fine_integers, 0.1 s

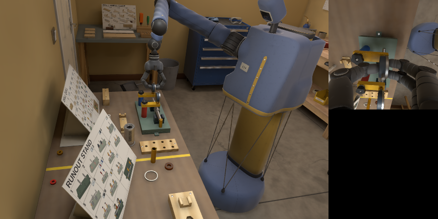R 643 -312 148, 6 18 -98, -93 36 0, 16, tips 0 -19 158, 15 19 160, -15 19 160. Base. Camera 1402 783 845, -52 -67 -53, -82 57 8
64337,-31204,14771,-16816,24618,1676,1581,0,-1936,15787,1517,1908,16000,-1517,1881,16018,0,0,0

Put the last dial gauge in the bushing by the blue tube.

64318,-31235,14734,-16814,24617,1672,2074,0,-2234,15798,1517,2207,16002,-1517,2170,16028,0,4,-1
